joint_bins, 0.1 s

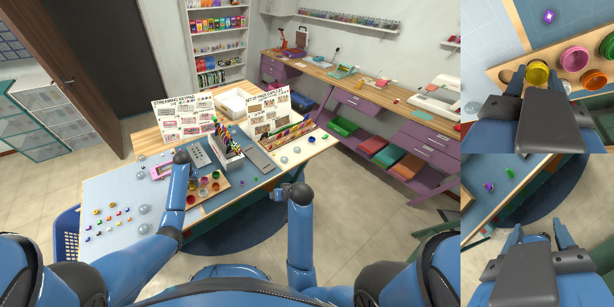R joints 3 -8 136 1 -103 -3, 432 -227 966, 41 0 -91, 1 -100 0, 63. L joints 0 18 89 0 -107 0, 543 213 872, 0 0 -100, -1 -100 0, 49. Torso joints 706. Base. Head 0 49. Camera 109 0 1630, 66 0 -75, 0 -100 0

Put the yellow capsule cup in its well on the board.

128 128 128 128 128 128 170 128 128 126 128 130 128 126 128 128 128 128 128 128
